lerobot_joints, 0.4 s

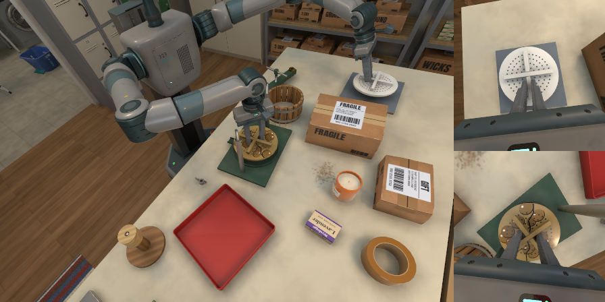R joints 99 19 -93 89 -81 90 -82, 632 -39 70, 0 0 -100, -46 -89 0, 40. L joints 111 51 -120 70 96 -63 30, 779 530 72, 36 8 -93, 22 -98 0, 12. Torso joints 607. Base. Camera 1027 -435 731, -52 34 -78, 68 71 -14
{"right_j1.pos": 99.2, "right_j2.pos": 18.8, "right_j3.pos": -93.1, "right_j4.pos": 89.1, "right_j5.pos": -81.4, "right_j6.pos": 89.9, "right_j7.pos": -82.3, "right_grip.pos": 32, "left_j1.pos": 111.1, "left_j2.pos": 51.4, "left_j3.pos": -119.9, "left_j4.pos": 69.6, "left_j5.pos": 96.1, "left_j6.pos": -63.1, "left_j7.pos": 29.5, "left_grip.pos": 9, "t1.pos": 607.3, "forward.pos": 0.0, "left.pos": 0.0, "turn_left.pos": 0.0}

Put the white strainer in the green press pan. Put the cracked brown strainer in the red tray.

{"right_j1.pos": 107.2, "right_j2.pos": 17.1, "right_j3.pos": -88.8, "right_j4.pos": 83.3, "right_j5.pos": -74.4, "right_j6.pos": 98.0, "right_j7.pos": -85.0, "right_grip.pos": 0, "left_j1.pos": 119.8, "left_j2.pos": 48.9, "left_j3.pos": -118.7, "left_j4.pos": 65.0, "left_j5.pos": 99.7, "left_j6.pos": -73.0, "left_j7.pos": 26.1, "left_grip.pos": 0, "t1.pos": 607.5, "forward.pos": 0.0, "left.pos": 0.0, "turn_left.pos": 0.0}
